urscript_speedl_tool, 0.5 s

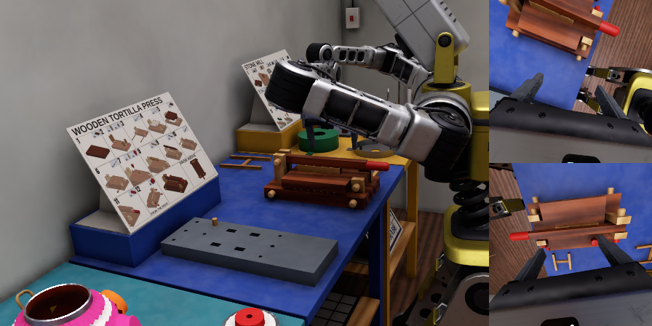R 199 411 1491, 1 100 0, -94 0 35, 100. L 197 409 1285, 12 94 32, 94 0 -35, 100. Base. Camera 643, -3 33 95, 100 9 0

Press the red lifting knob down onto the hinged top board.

halt
